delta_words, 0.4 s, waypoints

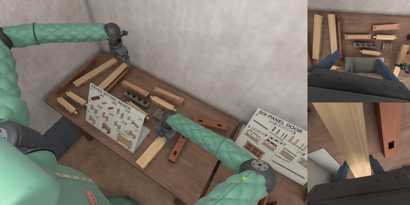R 40 1119 461, -20 95 -23, 76 0 -65, 58. L -191 811 841, 10 99 10, 70 0 -71, 110. Base. Camera 1193, -1 83 55, 100 1 0

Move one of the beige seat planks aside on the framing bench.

R right 23 up 61 near 83 cw 28 close 10 L right 0 B500500500
